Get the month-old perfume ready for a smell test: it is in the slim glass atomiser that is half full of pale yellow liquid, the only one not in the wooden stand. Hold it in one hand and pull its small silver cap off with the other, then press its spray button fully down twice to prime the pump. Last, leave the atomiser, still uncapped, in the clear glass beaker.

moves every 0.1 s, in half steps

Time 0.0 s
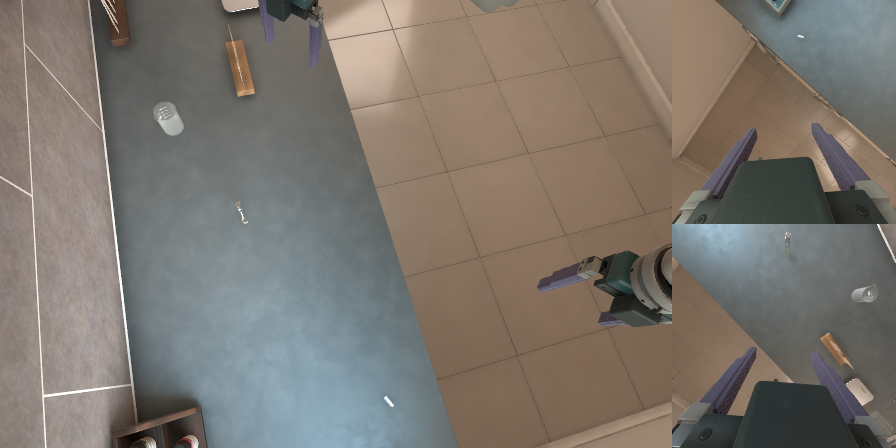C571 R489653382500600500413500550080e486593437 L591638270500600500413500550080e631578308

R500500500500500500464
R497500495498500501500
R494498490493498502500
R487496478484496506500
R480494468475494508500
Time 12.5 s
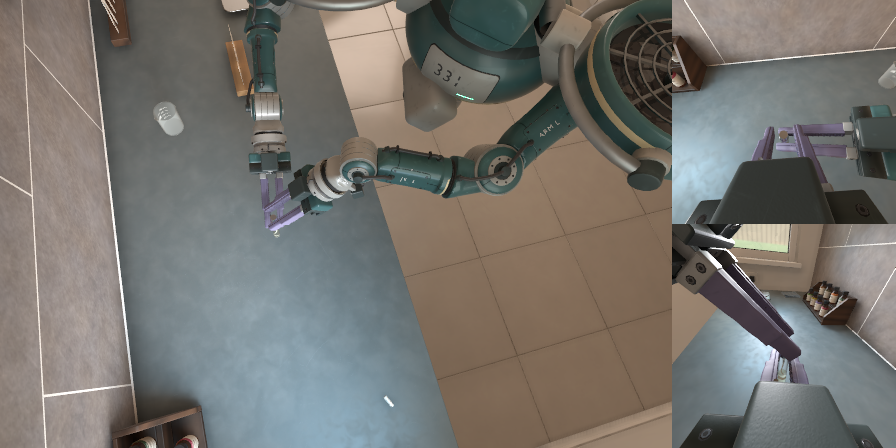C571 R481700314509534406400500491013e477658421 L480693316436574483474499596027e574651326

L500500500
hold
hold
L500500500500500500473
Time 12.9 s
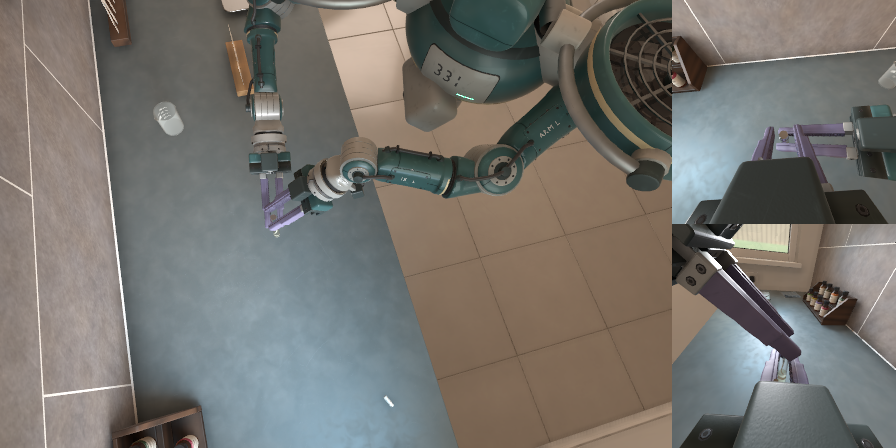C571 R482700314509534406400500491013e477658422 L480692316435574483474500596027e574651326

hold
hold
hold
hold
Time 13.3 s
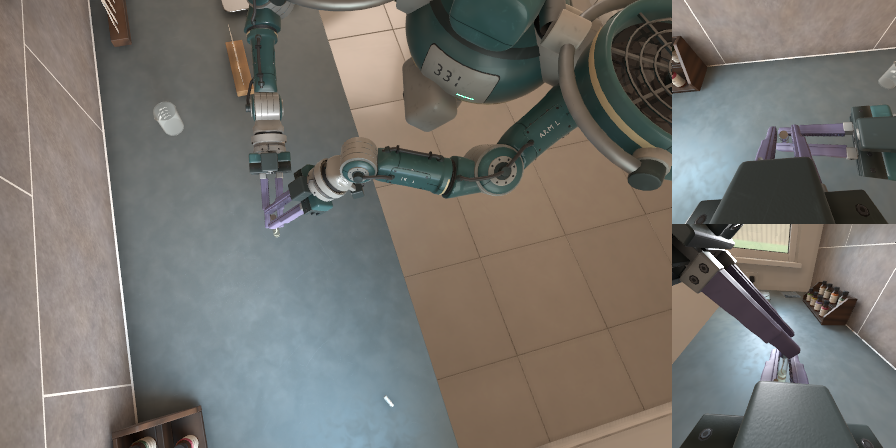C571 R482700314509534406400500491013e477658422 L480693316435574483474500596016e574651326

hold
hold
hold
L500494500
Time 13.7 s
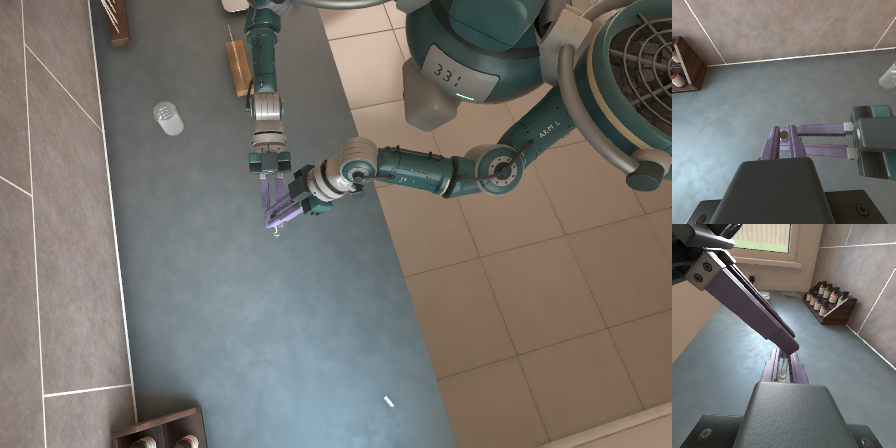C571 R482700314509534406400500491013e477658422 L480692316435574483474500596011e574651326

L500484500
L505474497
L514470493
R500506500 L537482479
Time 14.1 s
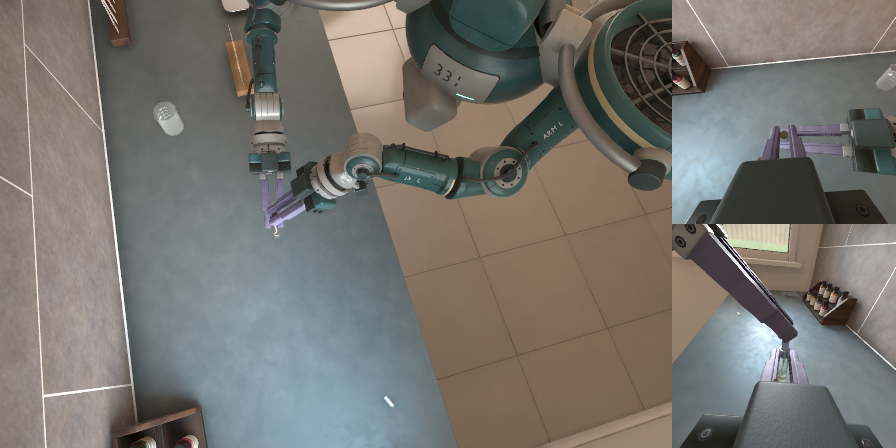C571 R482700314509534406400500491013e477658422 L481687315435574483474500596011e575649324

R502518501 L563504465
R502530501 L568540462
R500538500 L548576475
R498542501 L523602490e525544507
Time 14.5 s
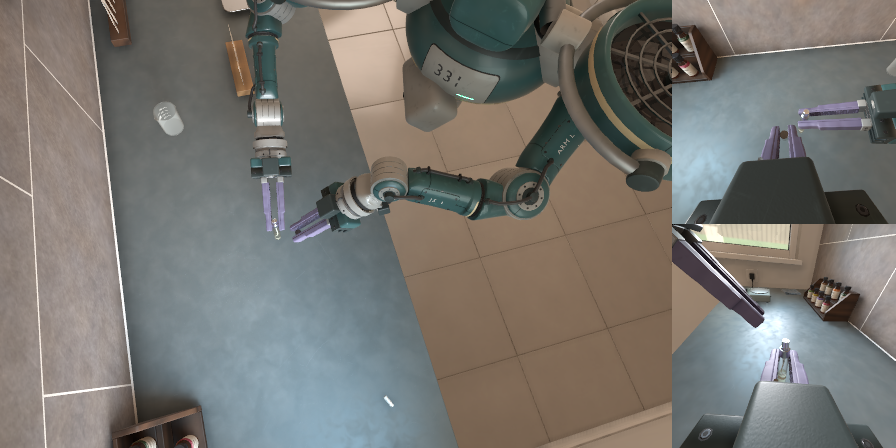C571 R482706314509534406400500491013e478660420 L492697309435574483474499596011e586655318

R499540502 L509612496e509542519
R500532500 L502610499e499540527
R500524500 L500610500e491538535
L499598502
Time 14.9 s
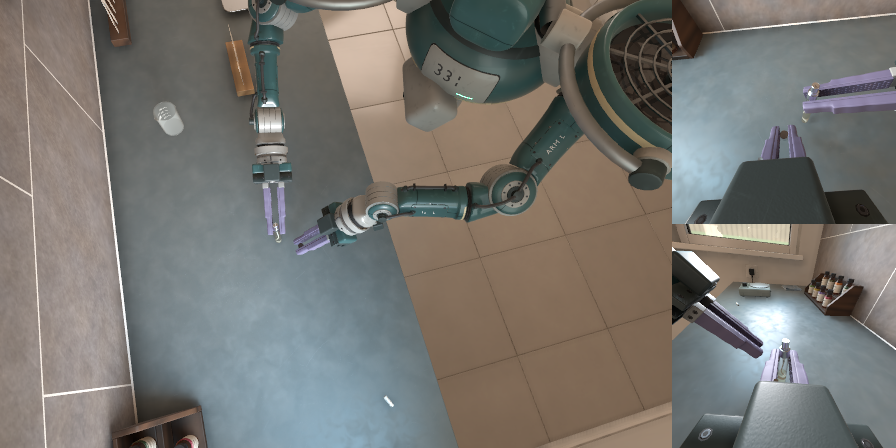C571 R482712314509534406400500491013e479662417 L493720309435574483474499596011e586664323

R500504500 L500576500
L500552500498500499500
L500532500
L500518500
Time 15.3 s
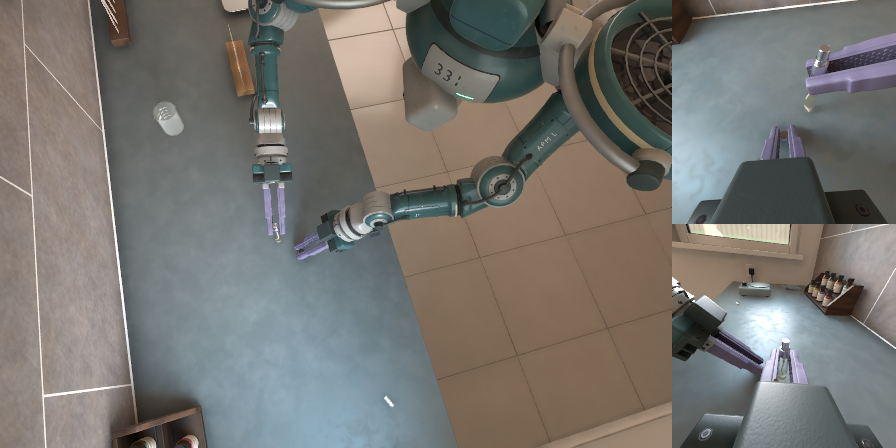C571 R482712314509534406400500491013e479662417 L493729309435574482474500597011e584667328

hold
hold
hold
L500500500500500500513
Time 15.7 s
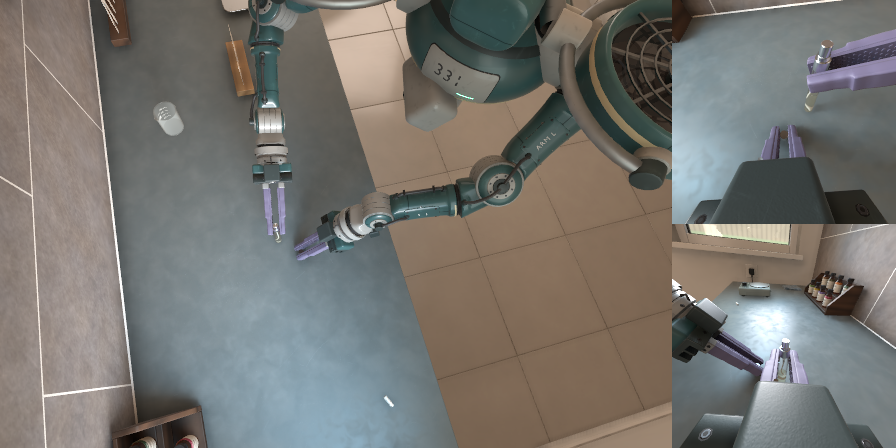C571 R482712314509534406400500491013e479662417 L493730309436574482474500596011e583667328

hold
hold
hold
hold
hold
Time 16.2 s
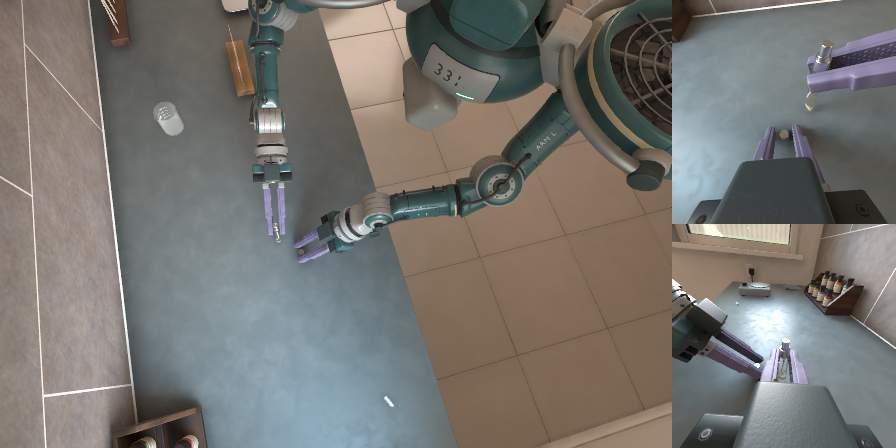C571 R482712314509534406400500491013e479662417 L493730309436574482474500596024e583667328

L499492502
L499480502
L500458500
L501434498
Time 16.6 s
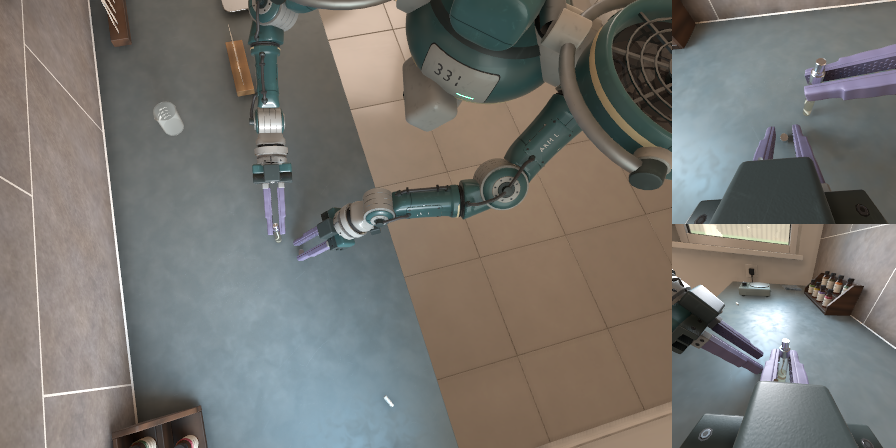C571 R482712314509534406400500491013e479662417 L493724309435574482474500596024e585666327

L501414498
L500404500
L495404503e502460469
L485404509
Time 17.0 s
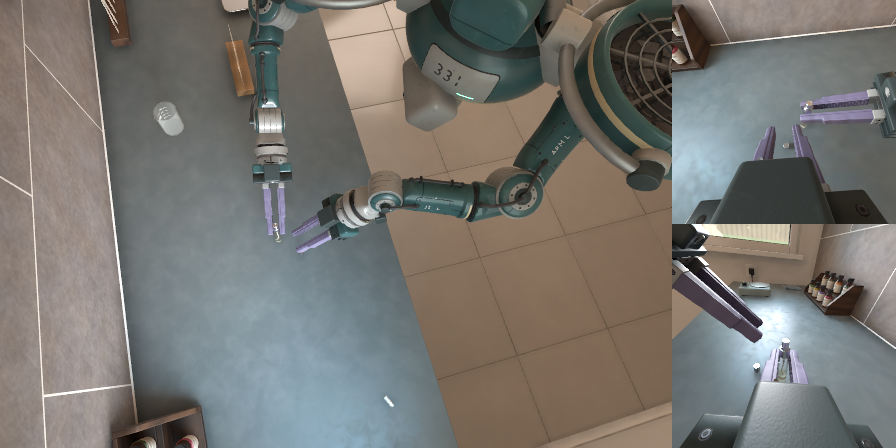C571 R482712314509534406400500491013e479662417 L492705309435574482474500596024e587661320

L466428518
L443464535
L439496536
L451506529
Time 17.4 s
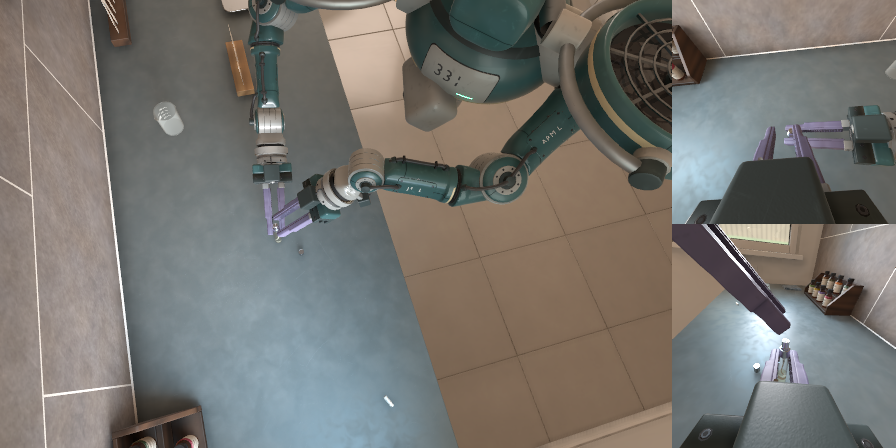C571 R482712314509534406400500491013e479662417 L482698315436575482474500596024e578655324

R500500500 L473506516
hold
L498500501
L498500499
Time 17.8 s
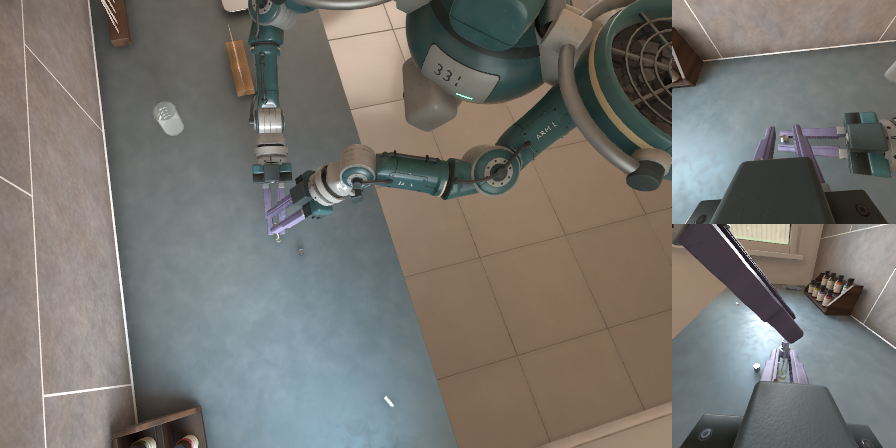C571 R482712314509534406400500491013e479662417 L480699316436574482474500596024e574654327

hold
hold
hold
L500500500500500500476
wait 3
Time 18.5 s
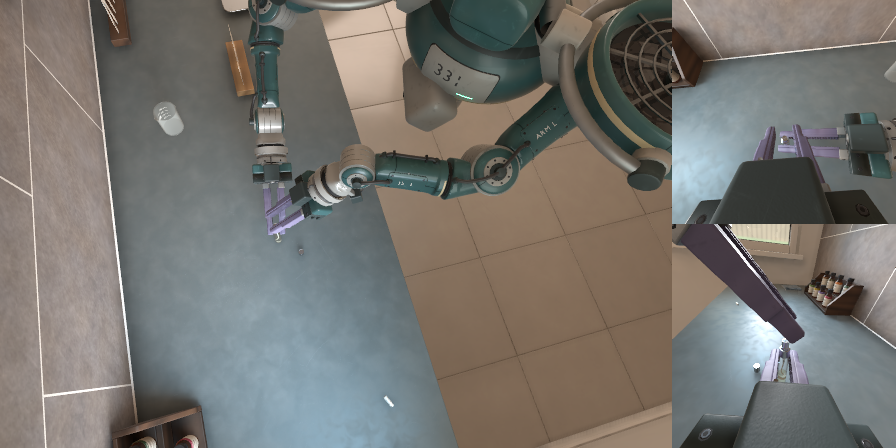C571 R482712314509534406400500491013e479662417 L480699316436574482474500596023e574654327

hold
hold
hold
hold
